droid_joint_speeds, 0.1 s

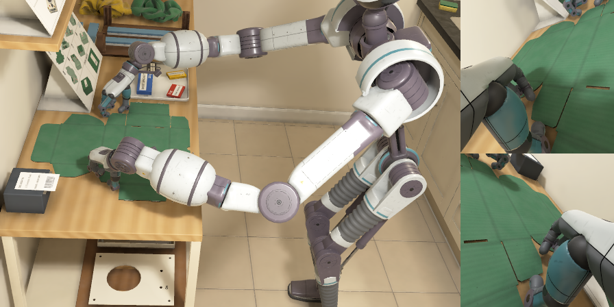R joints 72 35 -48 68 78 -50 -32, 902 -212 3, 12 12 -99, 70 69 17, 26, tips 23 26 133, 25 90 135, 8 54 93. L joints 67 26 -36 69 64 -57 -30, 901 154 3, 11 -12 -99, -70 70 -16, 26, tips 23 -26 133, 25 -90 135, 8 -54 93. Torso joints 496. Base. Camera 722 1582 1246, -12 -78 -61, -99 7 11

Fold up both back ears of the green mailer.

[0.02, -0.01, -0.03, 0.03, -0.07, -0.02, 0.08, 0.78, 0.000, 0.000, 0.000, 0.000, 0.000, 0.000, 0.000, 0.000, 0.000, 0.00, -0.01, -0.02, 0.03, -0.06, 0.01, 0.04, 0.77, 0.011, 0.008, 0.008, 0.000, 0.000, 0.000, 0.000, 0.000, 0.000, 0.000, 0.000, 0.000, 0.00]
